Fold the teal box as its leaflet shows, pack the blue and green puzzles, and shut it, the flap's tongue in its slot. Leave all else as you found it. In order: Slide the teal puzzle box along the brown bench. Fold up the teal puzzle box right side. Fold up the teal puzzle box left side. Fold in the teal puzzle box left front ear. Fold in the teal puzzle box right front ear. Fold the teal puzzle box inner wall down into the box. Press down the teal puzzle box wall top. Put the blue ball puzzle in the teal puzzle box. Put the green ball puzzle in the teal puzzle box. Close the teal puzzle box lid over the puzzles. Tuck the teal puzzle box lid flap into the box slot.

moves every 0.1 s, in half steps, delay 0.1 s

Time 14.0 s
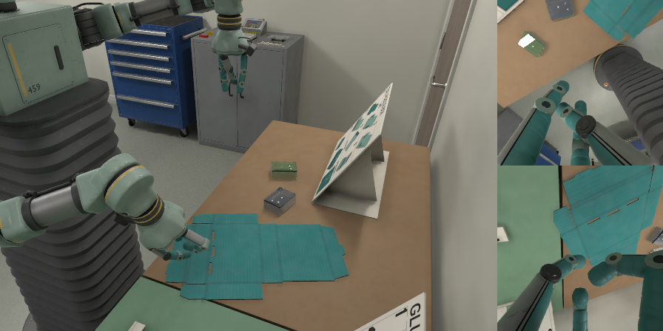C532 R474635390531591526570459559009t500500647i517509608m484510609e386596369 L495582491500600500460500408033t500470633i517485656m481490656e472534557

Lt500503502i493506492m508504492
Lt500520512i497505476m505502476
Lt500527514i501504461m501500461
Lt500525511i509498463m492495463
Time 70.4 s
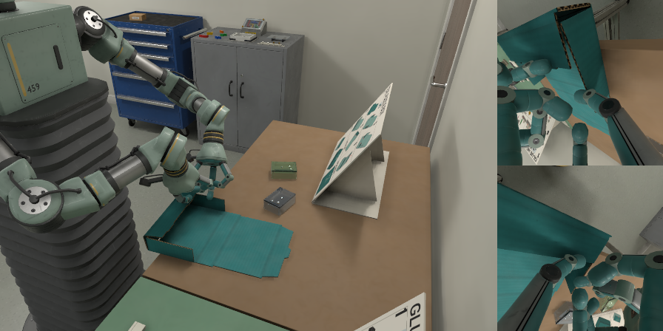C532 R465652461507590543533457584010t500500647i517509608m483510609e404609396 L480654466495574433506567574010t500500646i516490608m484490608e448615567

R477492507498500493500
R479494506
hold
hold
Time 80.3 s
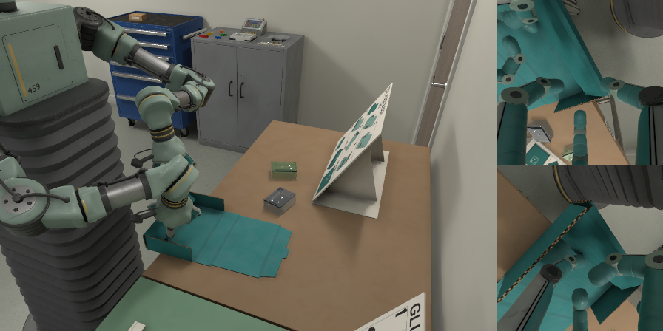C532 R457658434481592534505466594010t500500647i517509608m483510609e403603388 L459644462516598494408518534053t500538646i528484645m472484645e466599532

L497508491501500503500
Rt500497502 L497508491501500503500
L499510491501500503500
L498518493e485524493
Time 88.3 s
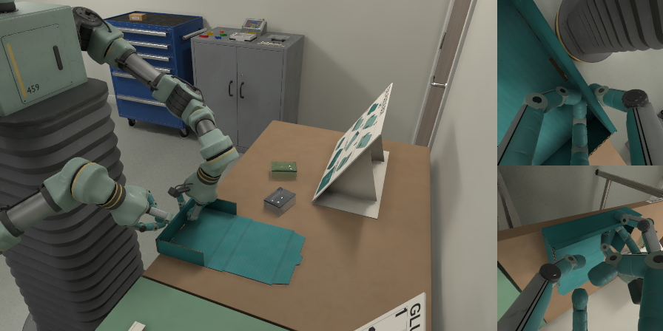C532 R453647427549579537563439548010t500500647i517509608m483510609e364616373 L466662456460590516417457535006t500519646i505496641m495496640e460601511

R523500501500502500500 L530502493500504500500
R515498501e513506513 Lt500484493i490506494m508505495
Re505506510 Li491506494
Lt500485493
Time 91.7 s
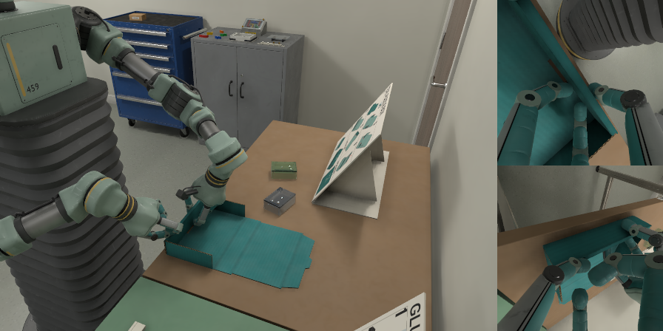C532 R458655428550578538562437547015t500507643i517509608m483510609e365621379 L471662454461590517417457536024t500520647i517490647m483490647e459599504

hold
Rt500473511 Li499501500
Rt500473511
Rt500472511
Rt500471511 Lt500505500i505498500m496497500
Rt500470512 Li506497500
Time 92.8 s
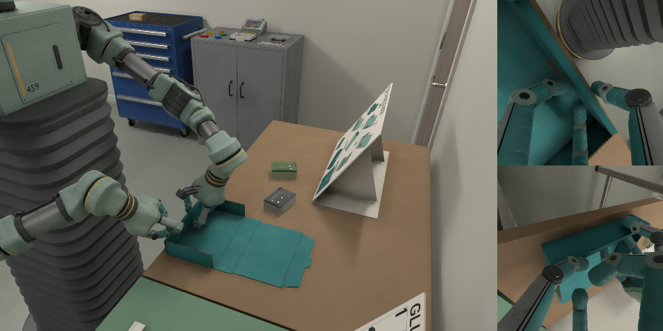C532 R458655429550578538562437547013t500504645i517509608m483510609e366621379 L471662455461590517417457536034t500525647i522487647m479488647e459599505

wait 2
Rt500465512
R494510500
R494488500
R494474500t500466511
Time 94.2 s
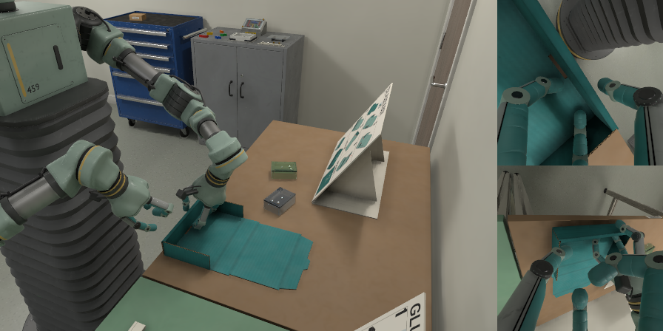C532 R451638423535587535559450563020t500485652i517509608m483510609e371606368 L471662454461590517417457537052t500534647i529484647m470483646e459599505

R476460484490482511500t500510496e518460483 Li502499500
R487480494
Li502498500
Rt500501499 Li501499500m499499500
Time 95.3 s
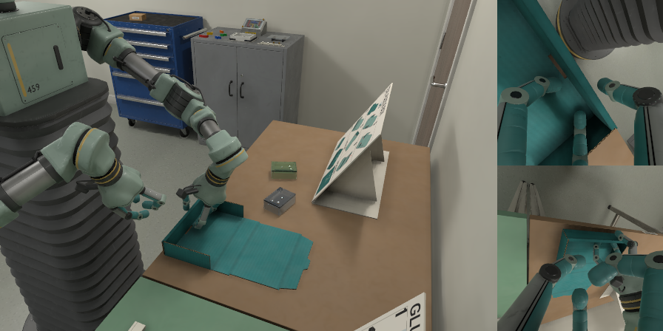C532 R447632419525591534555458572010t500500646i517509608m483510609e375597363 L471661454461590517417457536054t500534647i530482647m469482647e459599505

L497398503m501501500
L499392504e532442511
L499402504
L499434504
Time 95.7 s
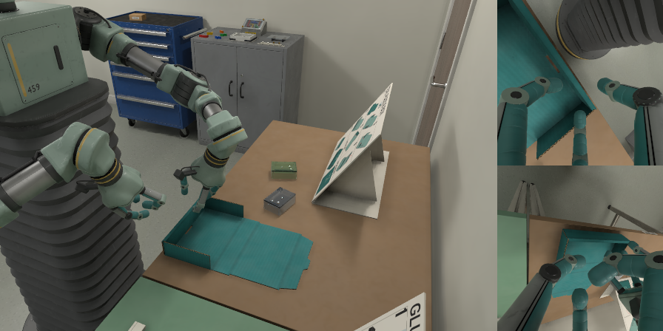C532 R447632419525591534555458572010t500500646i517509608m483510609e374597363 L471648454461591517417458537053t500534647i529483647m470482647e465591509

L499464504
hold
hold
hold
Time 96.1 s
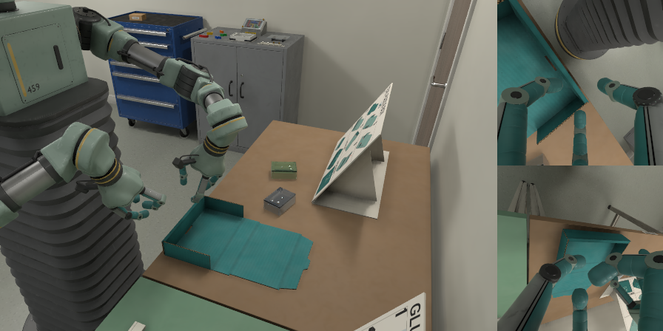C532 R447632419525591534555458572010t500500646i517509608m483510609e374597363 L471640454461590517417457537053t500534647i529483647m470483647e467586510

hold
B502500500
B508500501
B518499501
B527499502
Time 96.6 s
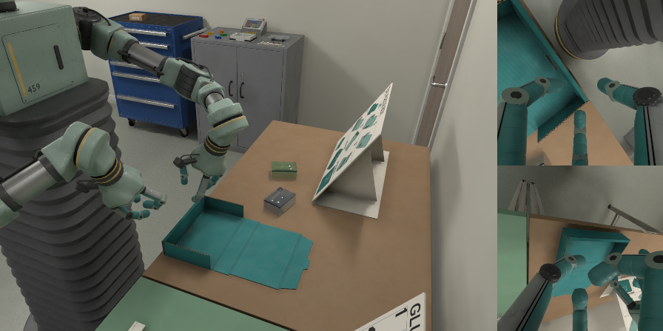C532 R448632419526591533555458572010t500500646i517509608m483510609e376597363 L472639454461591517417458536053t500534647i529483647m470483647e468586509

B535499502
B541498502
B545498503
B547498503
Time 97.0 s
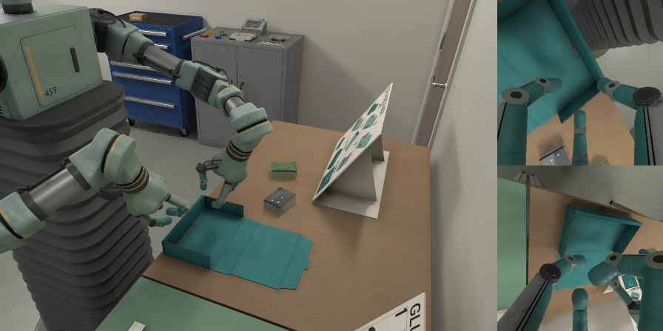C532 R463632413525591534555458572010t500500646i517509608m483510609e389597357 L487640448460590517417457536053t500534647i529483647m470483647e480586503

B547498503
B545498503
B540498503
B535498502
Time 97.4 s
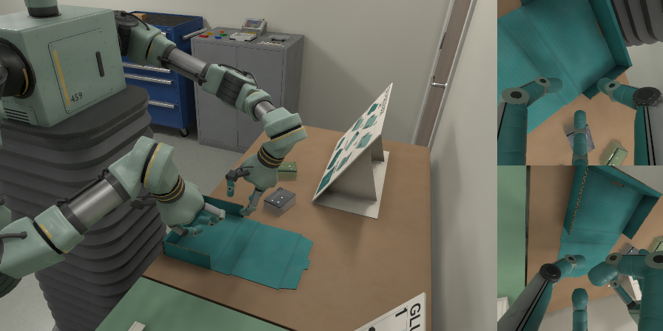C532 R481632405525591534554458573010t500500646i517509608m483510609e407597349 L505640441460590516417457535053t500534647i529483647m470483647e498586497

B527499501
B518500501
B509500501
hold
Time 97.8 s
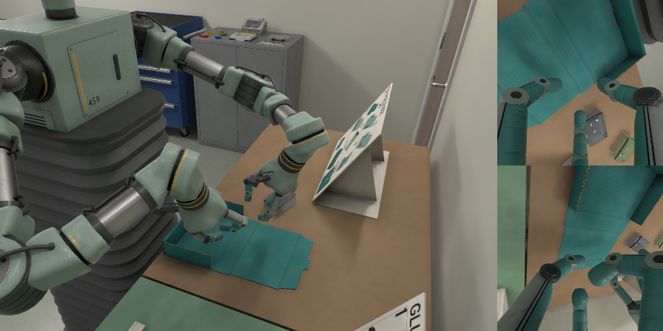C532 R491632401525591534554458573010t500500646i517509608m483510609e418597344 L515640437460590516417457535053t500534647i529483647m470483647e509586493

hold
hold
hold
hold
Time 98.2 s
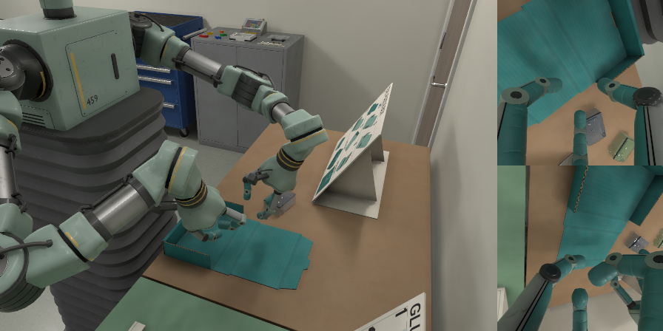C532 R490632402525591534554458573010t500500646i517509608m483510609e419597344 L514640437460590516417457535053t500534647i529483647m470483647e509586493

L517500537498506499500t500506500i505497500m495497500
L530500571496514499500t500515500i512493500m488493500
L532500582490536497500t500520499i518490500m483490499
L524500569484558497500i514492500e512498548
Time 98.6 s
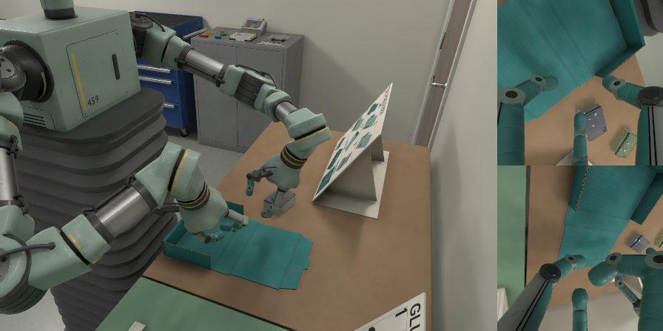C532 R491632401525591534554458573010t500500646i517509608m483510609e420597344 L516640441461591517417458537064t500541647i534480647m465480647e510586496

L515500549478576495500t500508500e508500534
L513500538478584495500e507496532
R498498499 L512502533478586495500e502506532
L510502533478586495500e501510536
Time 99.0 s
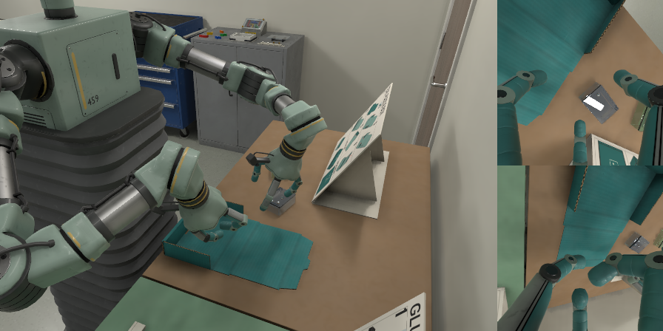C532 R490632402525591534554458573010t500500646i517509608m483510609e419597344 L521641451470593520436465569094t500556647i548472647m453473646e512586505

L512502535477586494500e498516544
L511502537477586494500
L511502537477586494500
L511502537477584494500e490530551
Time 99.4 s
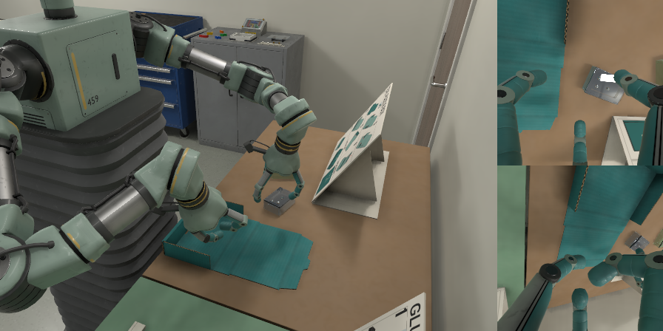C532 R490632401525591534554458573010t500500646i517509608m483510609e419597344 L523642457484597518482479596095t500556647i548472647m452472646e512588512

L512502535477584494500e485536552
L512502535477584494500e479544552
L513502538477586493500e474546553
L514502542479584493500e473542556
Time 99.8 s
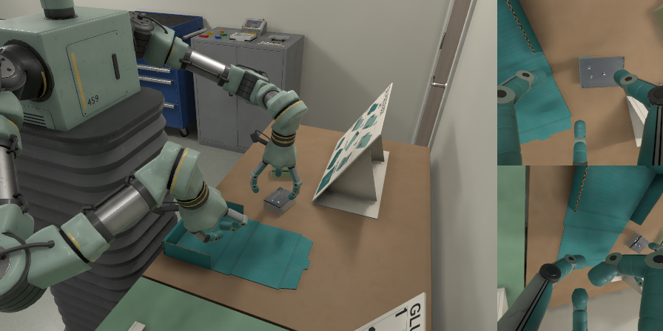C532 R490632401525591534554458573010t500500646i517509608m483510609e419597344 L526642462494599510528492596095t500556647i548472647m452472646e510594521

L521504557483568494500
L528506570487550496500
L525506559492530498500
hold
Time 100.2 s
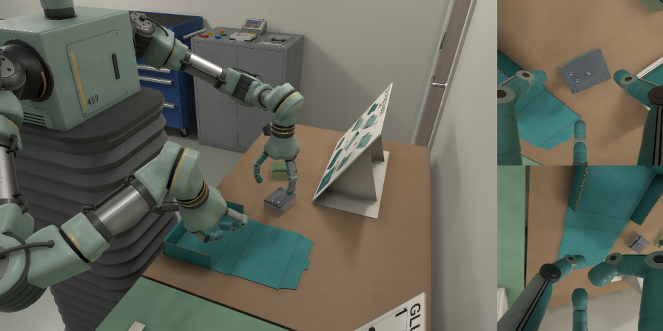C532 R490632402525591534554458573010t500500646i517509608m483510609e419597344 L530644471500600501561499579095t500556647i548472647m452472646e505600532

hold
hold
hold
L497496501
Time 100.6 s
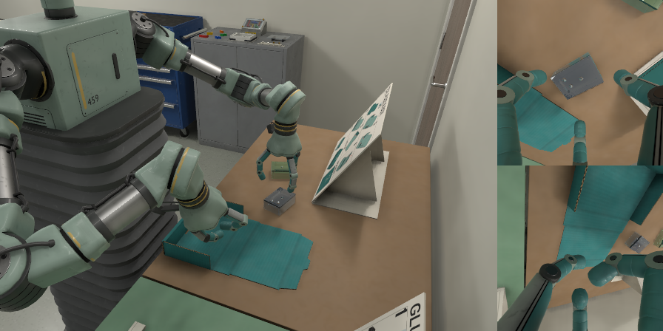C532 R490632402525591534554458573010t500500646i517509608m483510609e419597344 L531644473500600500564500577095t500556647i548472647m452472646e504601536

hold
hold
L496496501
hold
hold
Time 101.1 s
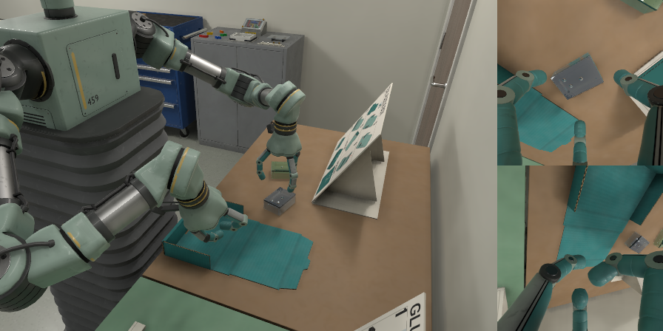C532 R490632402525591534554458573010t500500646i517509608m483510609e419597344 L531644473500600501564500577095t500556647i548472647m452472646e504601536

hold
hold
L502522501
L504546501
L504568501
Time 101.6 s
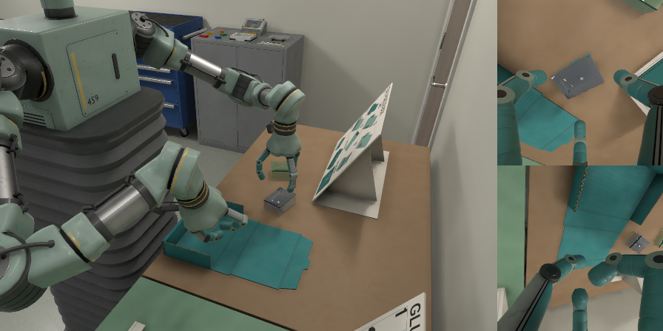C532 R490632402525591534554458573010t500500646i517509608m483510609e419597344 L531644473500600501564499577095t500556647i548472647m452472646e504602536

L502572501t500496500i497502500m504502501e465558478
L500560500t500495500i496502500
L497544501t500499500i499501500m502501500
L497530501t500492499i490506499m511506499
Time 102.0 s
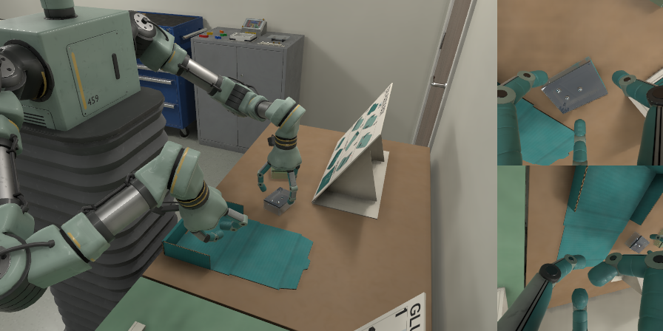C532 R490632402525591534554458573010t500500646i517509608m483510609e419597344 L532656473499600501564500577089t500553647i546473647m455474647e499610533

L497524501t500498500i498501500m501501500
Lt500492499i490506499m509506499
Lt500502500i503498500m496498500
L497500501
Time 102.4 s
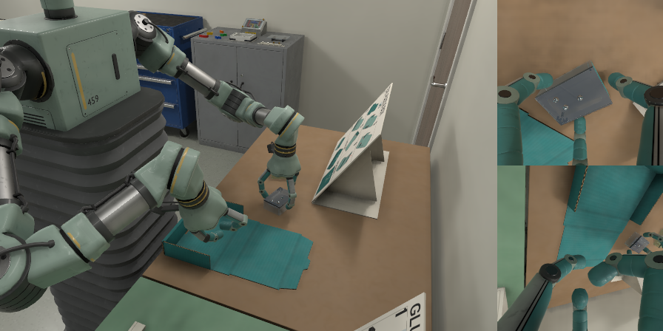C532 R490632402525591534554458573010t500500646i517509608m483510609e419597344 L532661473500600501564500577077t500548647i540477646m461477647e496613533

Lt500496500i496502500m504502500
L497498501t500495500i496503500m504502500
Lt500495500
Lt500495500i496502500m504502500
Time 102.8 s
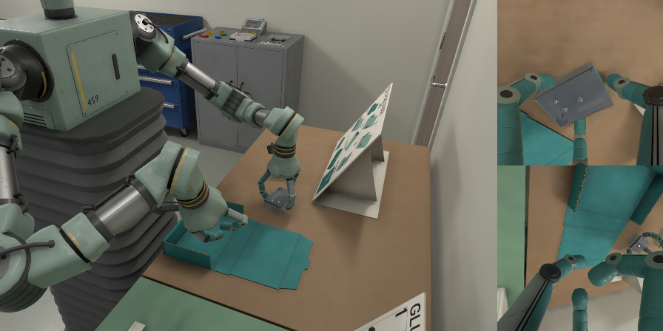C532 R490632402525591534554458573010t500500646i517509608m483510609e419597344 L532661473500600501564500577075t500546646i539477646m461478646e496613533

Lt500495500i496502500m504503500
Lt500495500i500499500m504503500
Lt500495499i494504499m506504499
Lt500484496i479512494m520511494
Lt500474491i466520485m533518485
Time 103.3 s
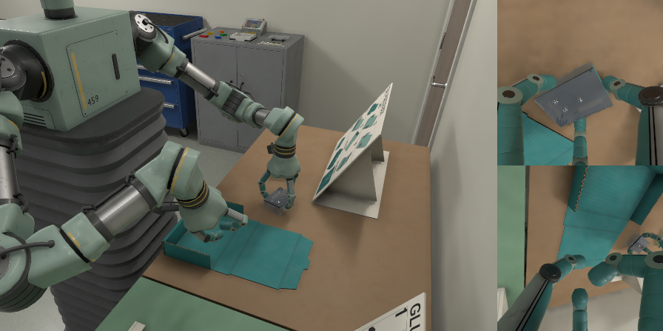C532 R490632402525591534554458573010t500500646i517509608m483510609e419597344 L532661473500600501564500577066t500540647i537479647m465480647e496613533

Lt500471489i463521482m536520482
hold
Lt500473490m535519482
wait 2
R520506490501496498500 L498468499
R545514479503490499500 L498436499
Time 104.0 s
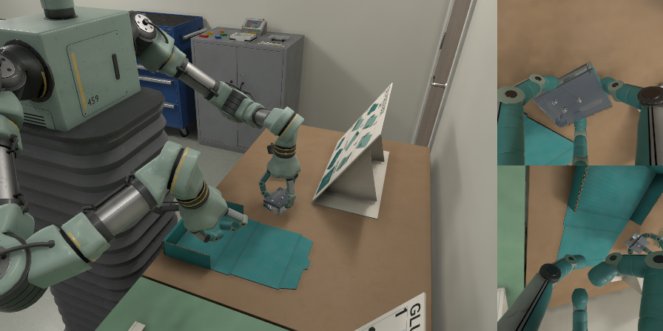C532 R490632402525591534554458573010t500500646i517509608m483510609e419597344 L532661473500600501564500577060t500537646i534481646m467482646e496613533

R563522468505486497500 L495398496500504500500
R570524466505486497500 L483382486500512500500m536518482
R571524464503486497500 L455398462500532500500e544438483
R571522464503486497500 L426428436500554500500
